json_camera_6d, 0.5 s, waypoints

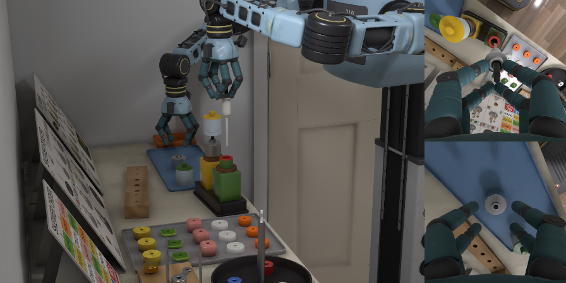R -100 -5 2062, 2 95 30, 93 9 -35, 43, tips 18 -30 131, 19 30 131, -19 30 131, -19 -29 131. L 20 -116 1685, 3 95 30, 72 19 -67, 16, tips 18 17 131, 19 -15 130, -19 -8 128, -19 6 128. Base. Camera 1521, -2 -95 -30
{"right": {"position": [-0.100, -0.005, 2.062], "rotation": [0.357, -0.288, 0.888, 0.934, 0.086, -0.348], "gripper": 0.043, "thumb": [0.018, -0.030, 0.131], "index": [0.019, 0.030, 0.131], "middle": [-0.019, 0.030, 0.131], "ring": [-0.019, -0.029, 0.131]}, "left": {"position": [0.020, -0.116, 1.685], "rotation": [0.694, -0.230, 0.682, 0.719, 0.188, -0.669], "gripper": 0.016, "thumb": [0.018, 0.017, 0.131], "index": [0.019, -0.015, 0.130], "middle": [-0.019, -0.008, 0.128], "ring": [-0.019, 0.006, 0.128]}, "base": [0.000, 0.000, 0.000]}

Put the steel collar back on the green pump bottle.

{"right": {"position": [-0.100, -0.001, 2.061], "rotation": [0.358, -0.283, 0.890, 0.934, 0.088, -0.347], "gripper": 0.043, "thumb": [0.018, -0.030, 0.131], "index": [0.019, 0.030, 0.131], "middle": [-0.019, 0.030, 0.131], "ring": [-0.019, -0.030, 0.131]}, "left": {"position": [0.019, -0.117, 1.687], "rotation": [0.695, -0.228, 0.682, 0.719, 0.194, -0.668], "gripper": 0.001, "thumb": [0.018, 0.012, 0.129], "index": [0.019, -0.007, 0.128], "middle": [-0.019, -0.006, 0.127], "ring": [-0.019, 0.005, 0.128]}, "base": [0.000, 0.000, 0.000]}
